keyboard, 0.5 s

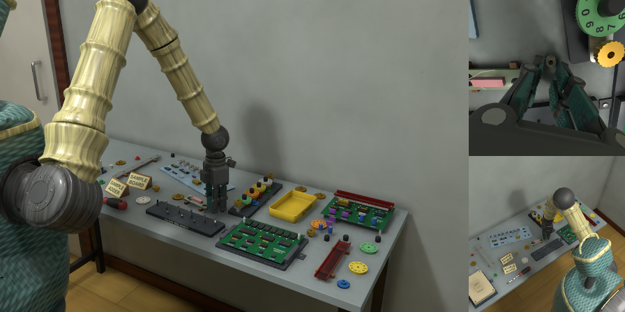R -60 686 1262, 0 100 1, 50 1 -87, 20. Base. Camera 715, 0 38 93, 100 0 0

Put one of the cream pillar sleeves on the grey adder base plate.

> f6
